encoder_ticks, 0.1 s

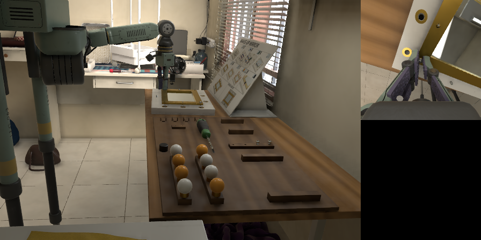R joints -104 94 81 92 86 99 166, 517 459 54, 0 0 -100, 42 -91 0, 7. Torso joints 591. Base. Camera 492 -881 366, 7 94 -33, 100 -6 5
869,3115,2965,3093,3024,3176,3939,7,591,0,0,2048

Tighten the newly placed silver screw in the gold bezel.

869,3115,2966,3094,3024,3176,3940,0,591,0,0,2048
